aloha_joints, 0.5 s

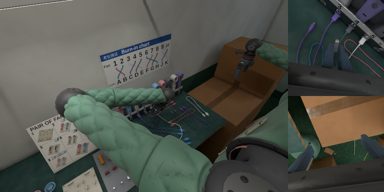R joints -34 63 42 118 72 -104 9, 462 -701 244, 0 0 -100, 0 -100 0, 110. L joints 86 20 -114 113 -128 86 -50, 660 -26 111, 42 22 -88, 46 -89 0, 11. Torso joints 795. Base. Camera 122 372 842, 64 -40 -66, -57 -82 -5
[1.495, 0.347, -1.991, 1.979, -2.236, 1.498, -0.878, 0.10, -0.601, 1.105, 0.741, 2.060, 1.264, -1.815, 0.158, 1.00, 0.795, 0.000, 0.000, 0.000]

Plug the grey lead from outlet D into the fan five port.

[1.548, 0.300, -2.009, 1.888, -2.273, 1.231, -1.314, 0.00, -0.601, 1.105, 0.741, 2.062, 1.264, -1.815, 0.159, 1.00, 0.795, 0.000, 0.000, 0.000]
